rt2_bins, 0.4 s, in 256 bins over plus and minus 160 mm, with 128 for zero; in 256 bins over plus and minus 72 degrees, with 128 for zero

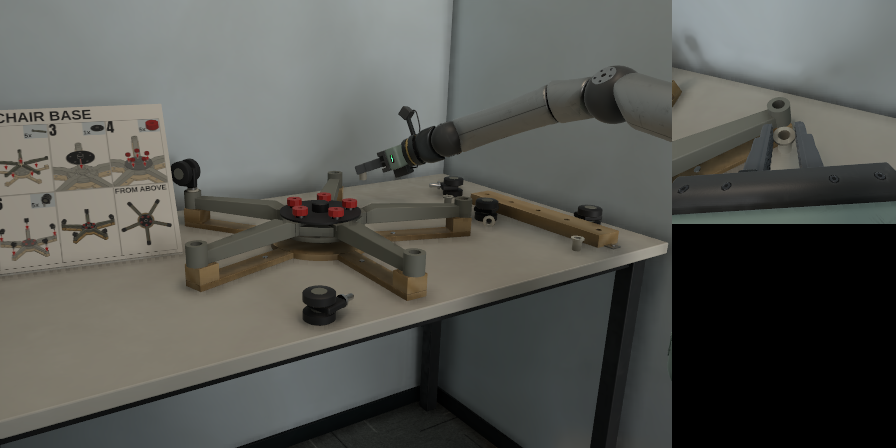R 864 -297 95, 92 7 -39, 7 -100 -1, 24. Camera 75 974 427, 54 -79 -30, -82 -57 1

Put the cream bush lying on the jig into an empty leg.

0 173 137 144 128 122 99 223
